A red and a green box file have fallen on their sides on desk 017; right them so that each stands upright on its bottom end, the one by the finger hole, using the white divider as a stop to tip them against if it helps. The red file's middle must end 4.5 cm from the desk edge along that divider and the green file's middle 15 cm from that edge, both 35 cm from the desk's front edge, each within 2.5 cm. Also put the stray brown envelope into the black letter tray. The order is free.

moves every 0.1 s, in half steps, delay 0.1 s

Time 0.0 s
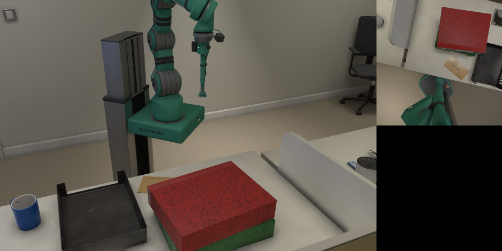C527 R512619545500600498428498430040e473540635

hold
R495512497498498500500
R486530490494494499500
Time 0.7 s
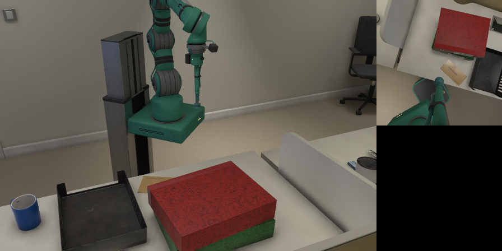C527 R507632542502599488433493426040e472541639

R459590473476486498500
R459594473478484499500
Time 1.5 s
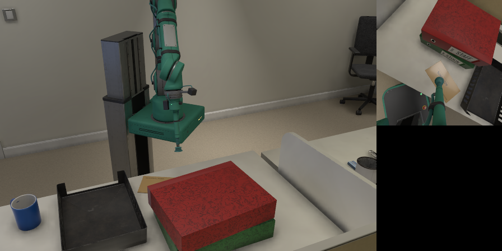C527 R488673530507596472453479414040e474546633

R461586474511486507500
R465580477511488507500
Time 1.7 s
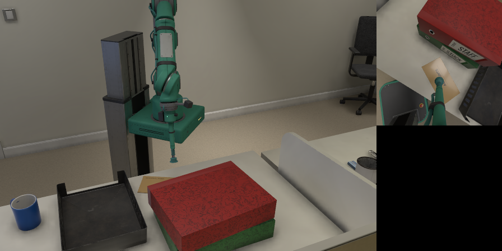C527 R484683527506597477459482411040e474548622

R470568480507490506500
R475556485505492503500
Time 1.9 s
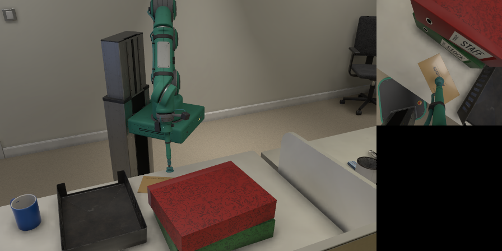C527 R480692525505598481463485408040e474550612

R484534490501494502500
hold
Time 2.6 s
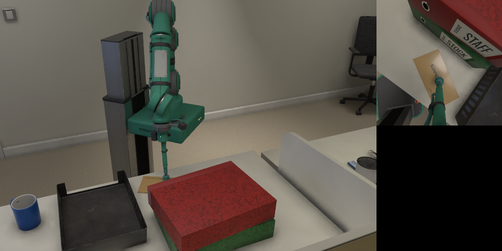C527 R477698523504598483466485407040e474554603

R500496500
hold
hold
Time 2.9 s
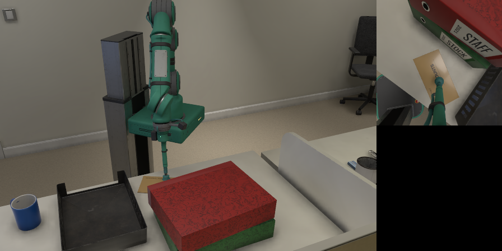C527 R477698523504598483466485407040e474554604

R502502500
R504514501
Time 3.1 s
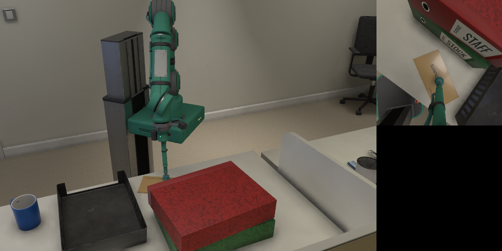C527 R477698523504598483466485407040e474554604

R503526503500500500460
R503532503
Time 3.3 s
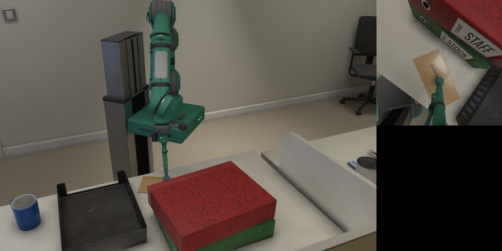C527 R477700523504598483466485407040e474554603

R505530503
R503528503
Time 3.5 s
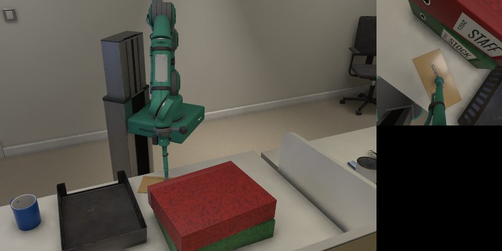C527 R478703523504598483466486407040e474556601

R502520500
R500512500
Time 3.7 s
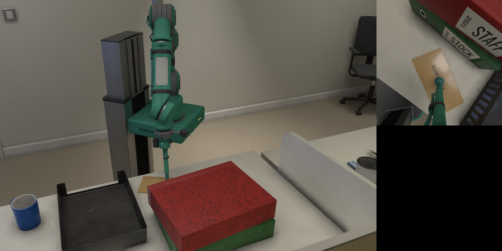C527 R478706524504598483466485407000e474557599

hold
hold
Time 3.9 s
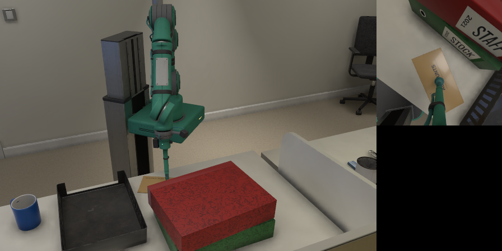C527 R478706524504599484466486407000e474557598

R500488502
R500464500496502499500
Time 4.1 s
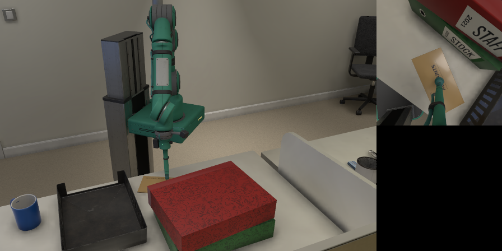C527 R478706524504599485466487407000e474557597

R497438495494514499500
R487426493494526499500
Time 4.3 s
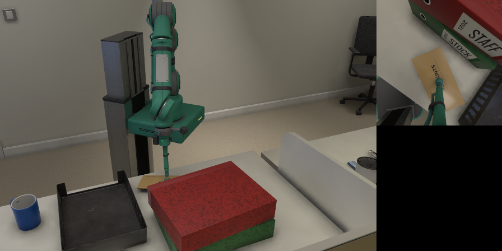C527 R478701524504598482464485408000e474556600

R473422483490532500500
R461424476485532501500
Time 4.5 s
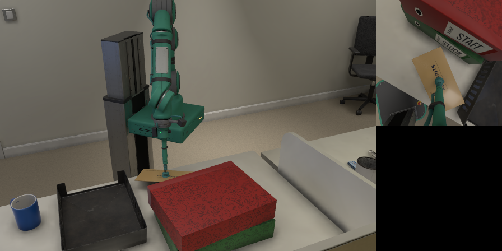C527 R476693523502598479454482413000e474552607

R449432467481532501500
R437442462480532499500
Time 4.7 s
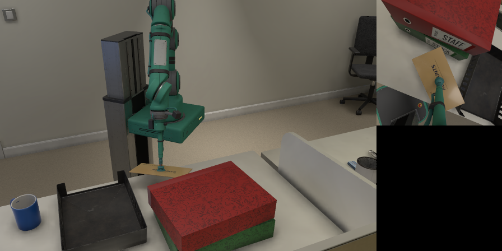C527 R471684520500596472444477420000e473550613

R429454456478532499500
R422464448478532497500
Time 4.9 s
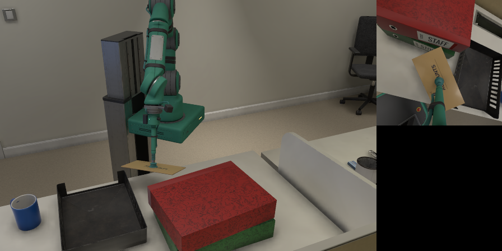C527 R464679516497594465435472430000e473549618

R420478441481534495500
R421488435485536494500
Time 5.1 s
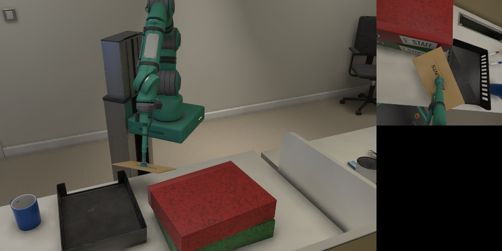C527 R455675510494591459426468441000e472549619

R422502431493536494500
R424516432502534492500
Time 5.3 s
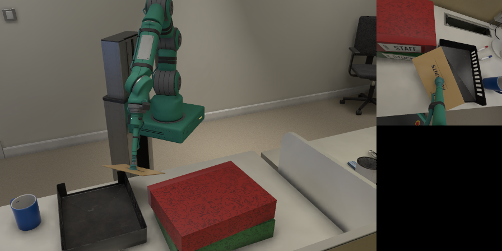C527 R447674503491589456418468453000e470550615

R435528437510530492500
R448534444514526493500
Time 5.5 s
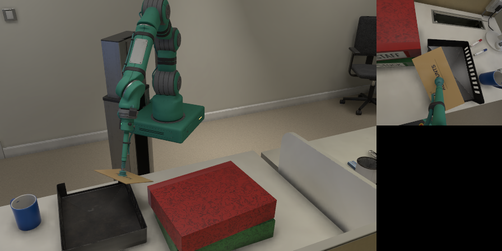C527 R439677496489591459411473462000e467552606

R455540450516524496500
R459546457517522496500
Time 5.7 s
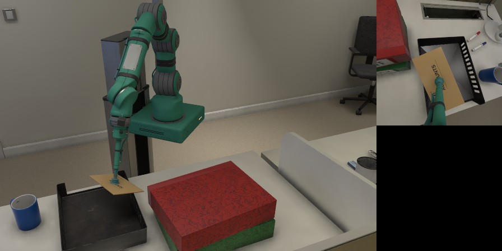C527 R433680490488593466408477469000e464556596

R463550460519520497500
R466556463519520497500
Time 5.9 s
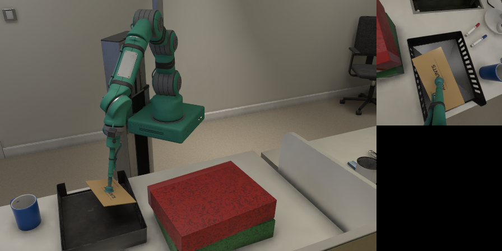C527 R429686486488596474405481475000e461560586

R470560464519522497500
R475560469515518498500
